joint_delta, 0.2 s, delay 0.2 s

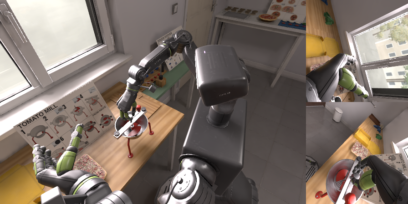R joints 121 39 -113 114 -65 45 171, 403 -45 208, 0 -6 -100, 26 97 -5, 14, tips 15 31 124, 24 57 125, 6 62 125, -10 43 56, -22 42 51. L joints 48 61 26 136 79 -92 140, 366 294 508, 65 -76 10, -73 -58 37, 96, tips 15 12 123, 21 -106 124, 4 -106 125, -13 -107 122, -28 -104 102. Torso joints 415. Base. Camera 63 401 841, 31 -64 -70, -92 -40 -3

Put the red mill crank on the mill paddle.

R497499498499497497500486t503520493i498491497m500490495r500499500l501500500 L500500499500499501500500 B500500500
